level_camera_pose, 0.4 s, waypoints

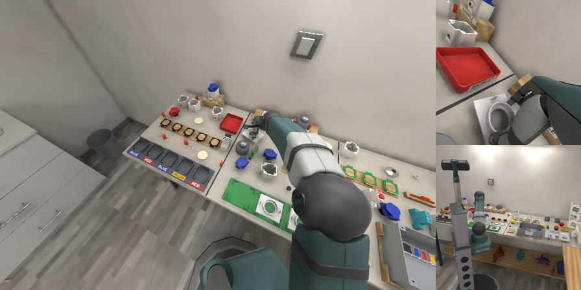R 190 594 500, -7 100 1, 16 0 99, 36, tips 15 11 124, 15 81 125, 6 44 66. Base. Head 76 55. Camera 633, 0 82 57, 100 0 0
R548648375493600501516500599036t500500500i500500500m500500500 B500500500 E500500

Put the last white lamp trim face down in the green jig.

R545629367494600500513501599021t501512499i501489499m500500497
